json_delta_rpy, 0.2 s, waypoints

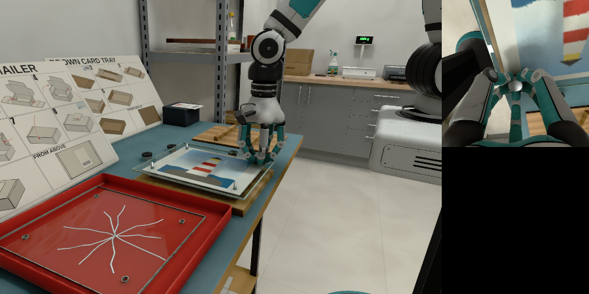R 402 173 60, -1 0 -100, 50 -86 0, 21, tips 0 -19 146, 17 -7 146, 12 14 147, -9 16 147, -18 -4 147. Base. Camera 168 779 315, 46 -82 -34, -87 -50 3

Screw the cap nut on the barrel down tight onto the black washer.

{"arm": {"position": {"x": -0.2, "y": -0.3, "z": -0.1}, "rotation": {"roll": 0.0, "pitch": -0.4, "yaw": 0.5}, "grip": 0.14, "thumb": {"thumb_x": 0.0, "thumb_y": -0.6, "thumb_z": -0.3}, "index": {"index_x": 0.8, "index_y": 0.3, "index_z": -0.1}, "middle": {"middle_x": -0.4, "middle_y": 0.7, "middle_z": -0.3}, "ring": {"ring_x": 0.3, "ring_y": 0.4, "ring_z": -0.3}, "little": {"little_x": -0.3, "little_y": 0.0, "little_z": -0.2}}}
